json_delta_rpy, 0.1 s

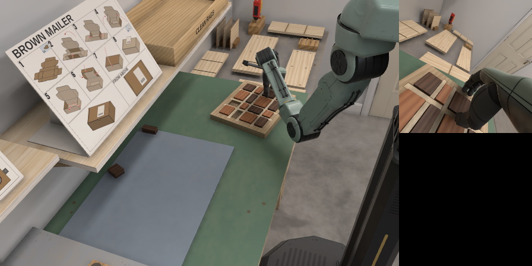R 393 -515 53, 0 0 -100, -22 -98 0, 56, tips 19 20 148, 31 95 150, 8 96 150, -13 50 71. Base. Camera 122 996 1050, 30 -71 -64, -93 -36 -3

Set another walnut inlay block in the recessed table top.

{"arm": {"position": {"x": 0.1, "y": 0.4, "z": 1.2}, "grip": 0.54, "index": {"index_x": 0.0, "index_y": -1.1, "index_z": 0.0}, "middle": {"middle_x": 0.1, "middle_y": -1.5, "middle_z": -0.4}, "ring": {"ring_x": 0.0, "ring_y": -0.8, "ring_z": 2.1}}}
